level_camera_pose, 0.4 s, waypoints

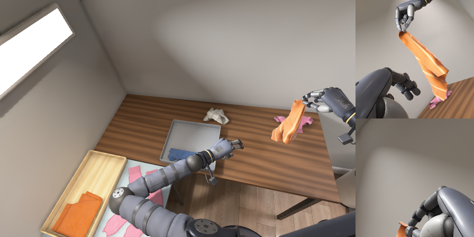R 420 551 468, -33 67 67, -30 -74 60, 0, tips 16 40 123, 17 53 124, 7 45 63, -10 43 56, -22 42 51. L 169 771 385, 63 71 31, -64 71 -31, 45, tips 15 -17 124, 24 -77 125, 6 -77 125, -10 -40 66, -21 -39 59. Base. Camera 972, -11 78 61, 99 14 0
R605638367467567567470426560000t500500500i500500500m500500500r500500500l500500500 L542693346563571531436571469045t500500500i500500500m500500500r500500500l500500500 B500500500

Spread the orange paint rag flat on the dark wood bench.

Rt503525488i505475487r501500500l501499500 L542693346564571531437571469051t500512502i497486502m499520487
